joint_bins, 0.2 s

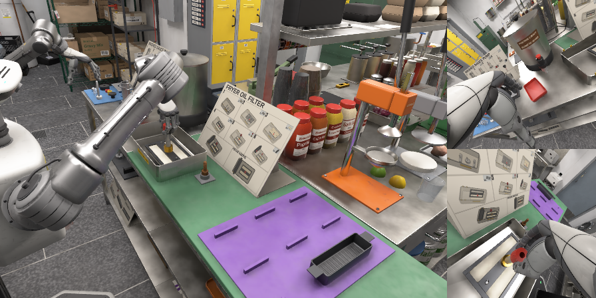R joints 123 25 -103 71 -64 100 -36, 574 42 145, -1 17 -98, 10 -98 -17, 23, tips 15 30 134, 25 70 135, 6 68 135, -11 65 131. L joints 6 92 35 124 93 -94 36, 463 491 232, 0 0 -100, -100 0 0, 104, tips 9 10 133, 25 -112 135, 7 -113 135, -11 -113 131. Torso joints 587. Base. Camera -10 -840 676, 61 60 -51, 72 -69 4

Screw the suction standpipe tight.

121 121 122 105 160 144 201 20 128 128 128 128 128 128 128 128 128 128 128 128 128 128 128 128 128 128 128 255 128 128 128 128 128 128 128 128 128 128 128 128 128 128 128 128
